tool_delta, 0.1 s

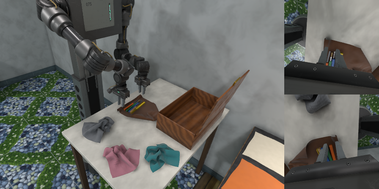R -113 758 972, -3 100 -4, -77 0 63, 25. L 26 756 1126, 0 100 0, 77 0 -64, 24. Base. Camera 822, 2 57 82, 100 -4 0

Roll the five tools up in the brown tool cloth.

R498515512500500501500 L502482513500500501500 B500500500
